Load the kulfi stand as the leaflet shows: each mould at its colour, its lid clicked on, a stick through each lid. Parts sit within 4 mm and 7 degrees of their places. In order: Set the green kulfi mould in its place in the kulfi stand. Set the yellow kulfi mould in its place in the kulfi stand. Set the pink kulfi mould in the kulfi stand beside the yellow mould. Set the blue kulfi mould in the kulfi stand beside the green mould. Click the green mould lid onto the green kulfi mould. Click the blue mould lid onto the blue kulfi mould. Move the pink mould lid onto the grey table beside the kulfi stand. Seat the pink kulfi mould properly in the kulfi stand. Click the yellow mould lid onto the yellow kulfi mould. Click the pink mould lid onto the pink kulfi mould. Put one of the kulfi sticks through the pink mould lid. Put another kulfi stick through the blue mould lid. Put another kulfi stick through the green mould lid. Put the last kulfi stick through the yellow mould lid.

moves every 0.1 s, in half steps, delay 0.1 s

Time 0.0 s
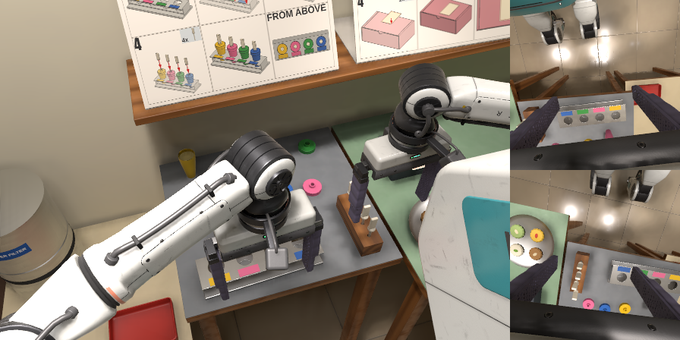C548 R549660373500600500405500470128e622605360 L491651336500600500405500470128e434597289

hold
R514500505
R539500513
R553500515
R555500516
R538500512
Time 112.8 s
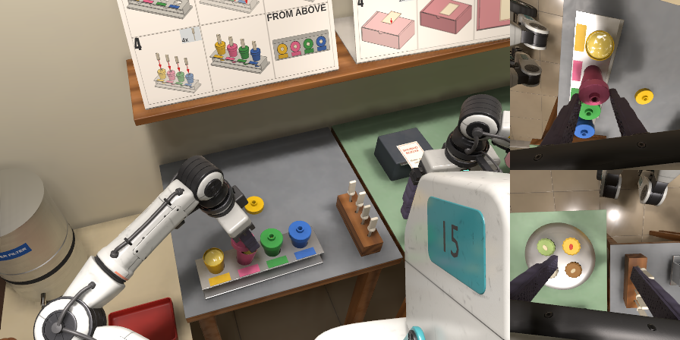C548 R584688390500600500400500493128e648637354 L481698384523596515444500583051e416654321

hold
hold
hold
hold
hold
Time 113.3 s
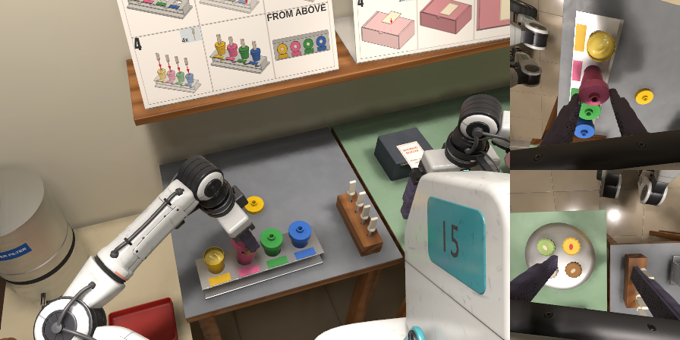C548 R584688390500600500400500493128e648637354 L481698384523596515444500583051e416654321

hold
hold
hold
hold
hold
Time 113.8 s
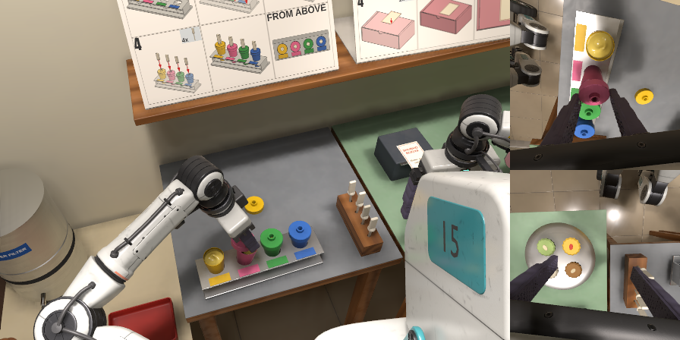C548 R584688390500600500400500493128e648637354 L481698384523596515444500583051e416654321

hold
hold
hold
hold
hold
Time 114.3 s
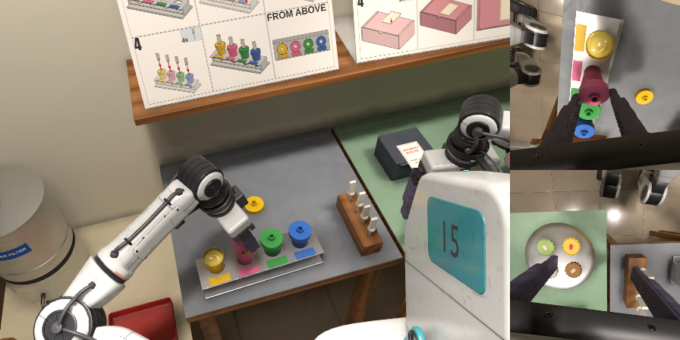C548 R584688390500600500400500493128e648637354 L481698384523596515444500583051e416654321

hold
hold
hold
hold
hold
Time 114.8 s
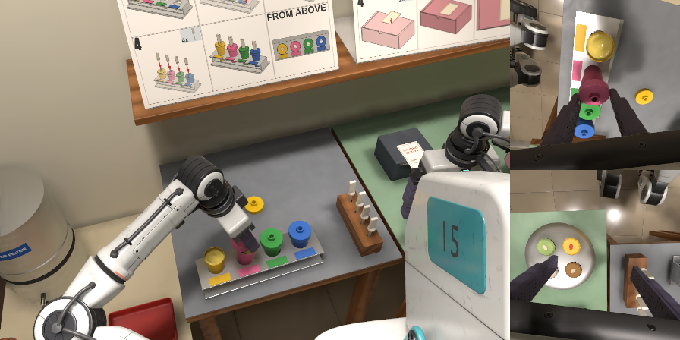C548 R584688390500600500400500493128e648637354 L481698384523596515444500583051e416654321

hold
hold
hold
hold
hold
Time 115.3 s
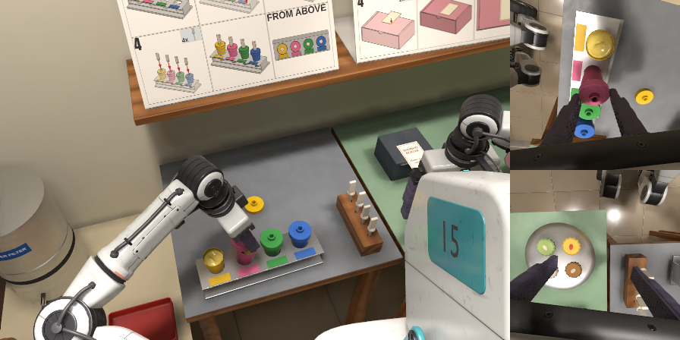C548 R584688390500600500400500493128e648637354 L481698384523596515444500583051e416654321

hold
hold
hold
hold
hold
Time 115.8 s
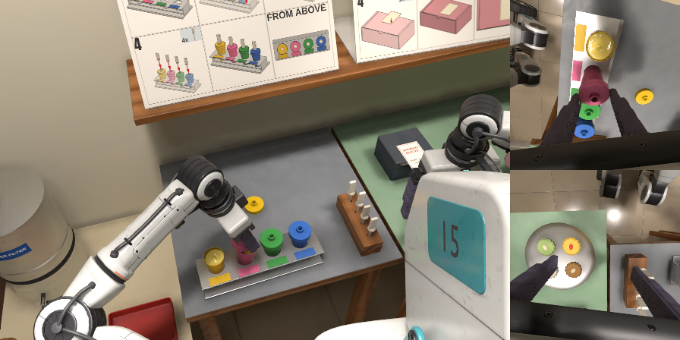C548 R584688390500600500400500493128e648637354 L481698384523596515444500583051e416654321

hold
hold
hold
hold
hold
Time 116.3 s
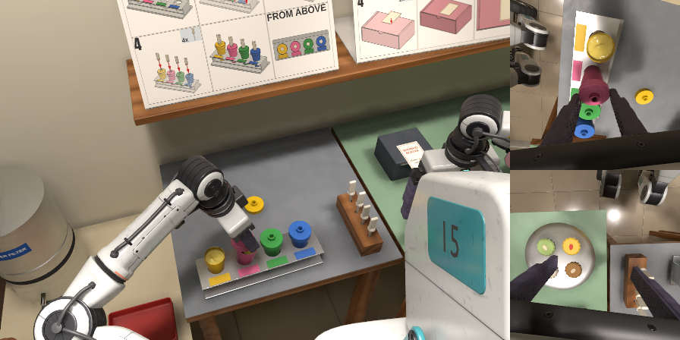C548 R584688390500600500400500493128e648637354 L481698384523596515444500583051e416654321

hold
hold
hold
hold
hold
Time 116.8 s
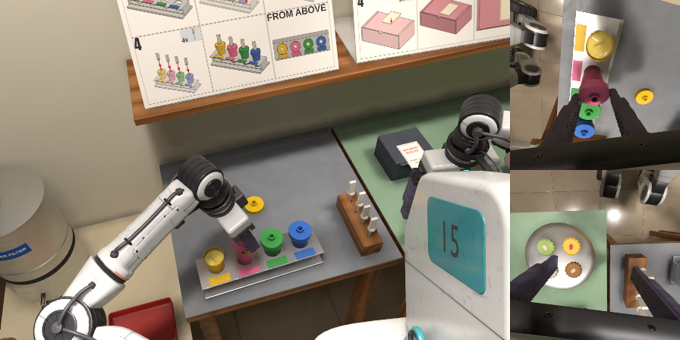C548 R584688390500600500400500493128e648637354 L481698384523596515444500583051e416654321

hold
hold
hold
hold
hold
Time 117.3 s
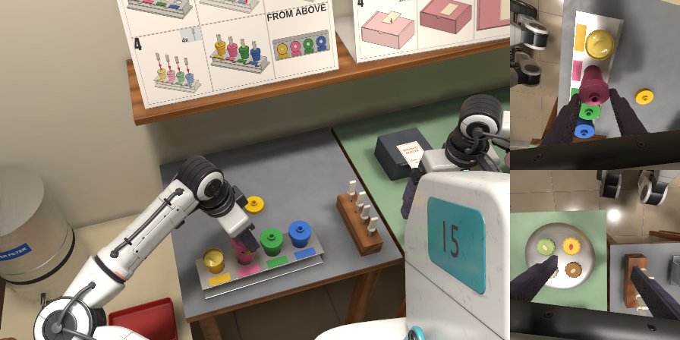C548 R584688390500600500400500493128e648637354 L481698384523596515444500583051e416654321

hold
hold
hold
hold
hold
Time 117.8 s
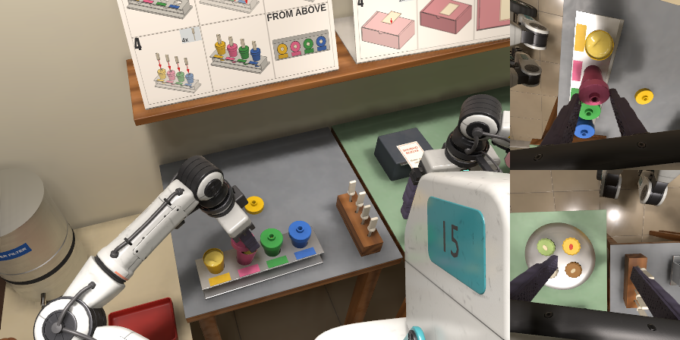C548 R584688390500600500400500493128e648637354 L481698384523596515444500583051e416654321

hold
hold
hold
hold
hold
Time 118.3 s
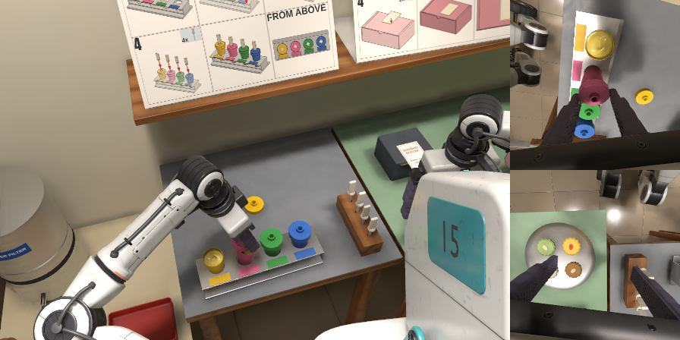C548 R584688390500600500400500493128e648637354 L481698384523596515444500583051e416654321

hold
hold
L486496522503500497500
L470494546505502494500
L462508568508506488500
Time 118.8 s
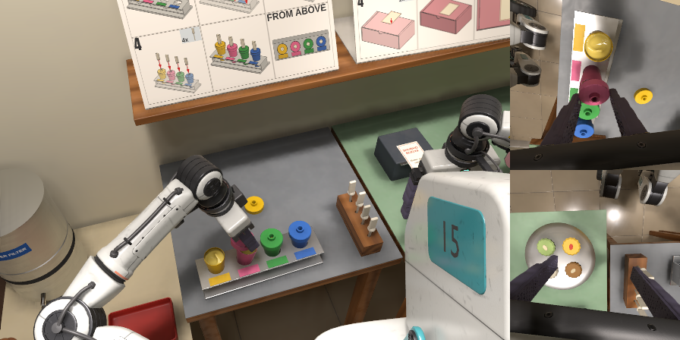C548 R584688390500600500400500493128e648637354 L479697387525595517444500583051e416655321

L461524580510508485500
L466548577510508485500e501518508
L474568565511510488500e499526507
L481584545509508490500e496534502
L489590528507506493500
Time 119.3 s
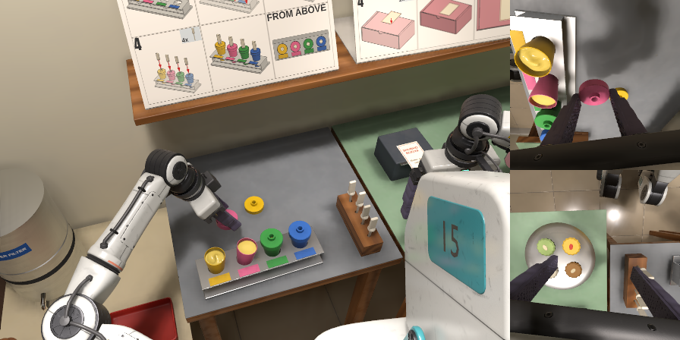C548 R584688390500600500400500493128e648637354 L470709406538590520452500588051e416662323

L495576512504504496500
L499556504503502497500
L500536500
L500522500
L500510500
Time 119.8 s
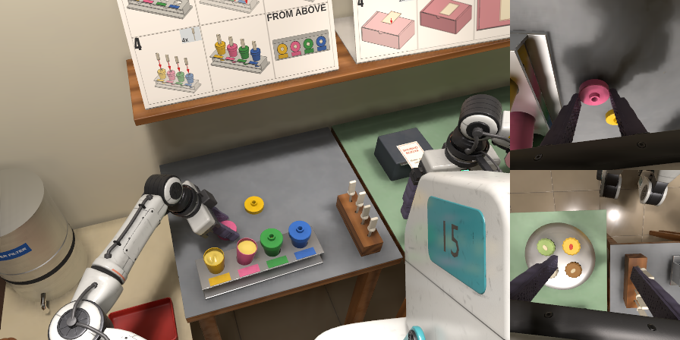C548 R584688390500600500400500493128e648637354 L469725408542588522454500589051e416667323

L500504500500500500510
L500502500500500500508
hold
hold
hold
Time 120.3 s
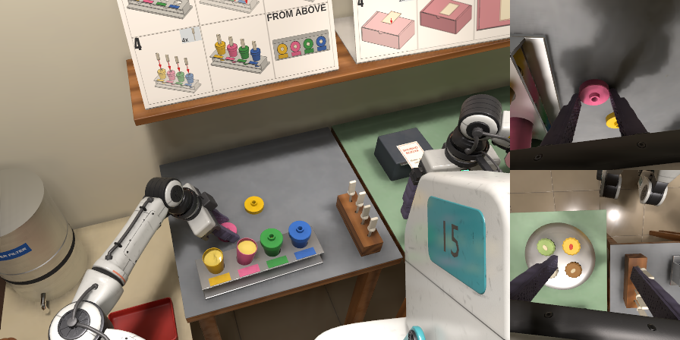C548 R584688390500600500400500493128e648637354 L469726408542588522454500589061e415667323

hold
hold
hold
hold
hold
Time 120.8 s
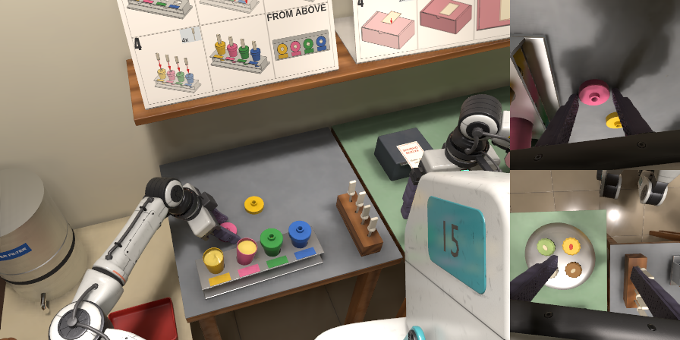C548 R584688390500600500400500493128e648637354 L469726408542588522454500589059e416667323

hold
hold
hold
hold
hold
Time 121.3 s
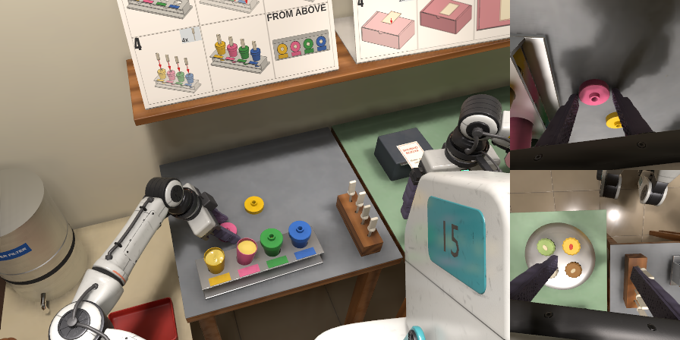C548 R584688390500600500400500493128e648637354 L469726408542588522454500589059e416667323

hold
hold
L500474500
L499446499500500500507
L500436497499502504500
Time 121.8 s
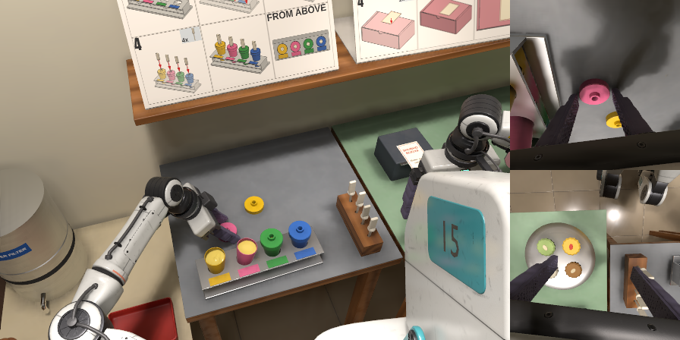C548 R584689390500600500400500493128e648637354 L469722408542588522454500589059e416666323

L498440493495506509500e509470514
L500432482492508512500
L504426466492510515500
L511434445494514513500
L518448431495516512500
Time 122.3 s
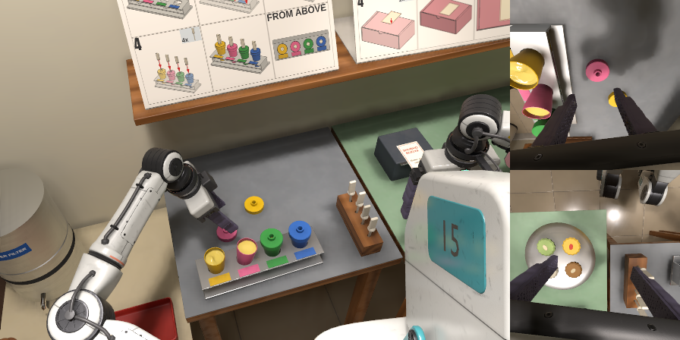C548 R584688390500600500400500493128e648637354 L469704402534593515460500592066e417658325

L525464423495514509500
L529476422498512506500e490488472
L527486436497508503500
L524492455499506501500
L516496476
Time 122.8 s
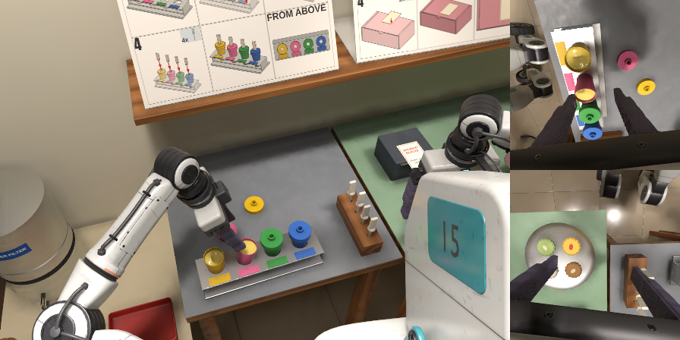C548 R584688389500600500400500493128e648637354 L476696384529595510470499595066e415656319

hold
hold
hold
hold
hold
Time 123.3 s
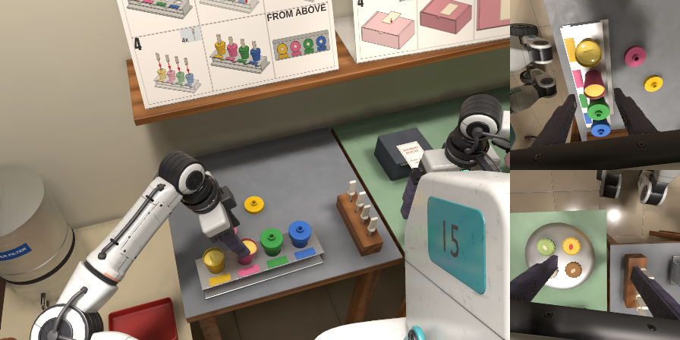C548 R584688390500600500400500493128e648637354 L477695382529595509471499596066e415656319

hold
hold
hold
hold
hold
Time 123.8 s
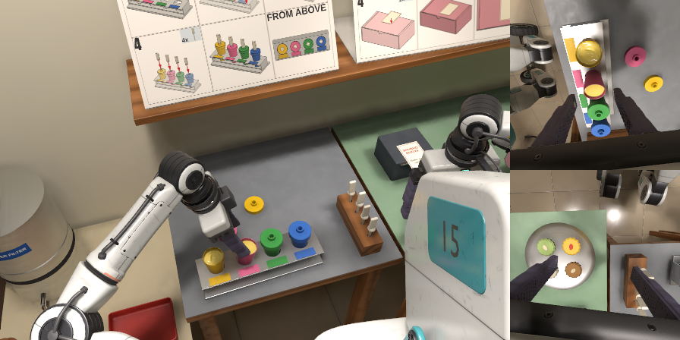C548 R584688390500600500400500493128e648637354 L477695382529595509471500596066e415656319

hold
L504518501499500499500
L511538502
L514552505
L516554506
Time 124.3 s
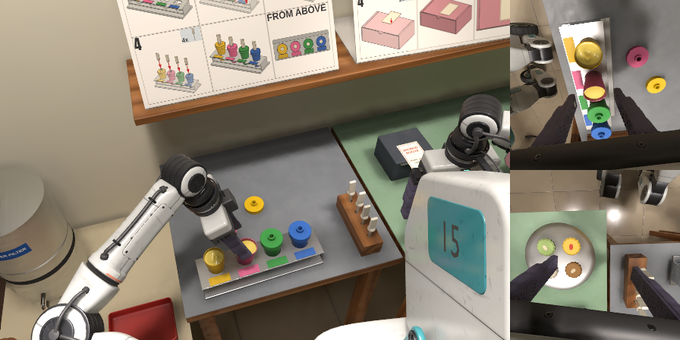C548 R584688390500600500400500493128e648637354 L479701382530595509471500596066e415658319

L513544503
L510532501
L507520501
L504512501
L501506501
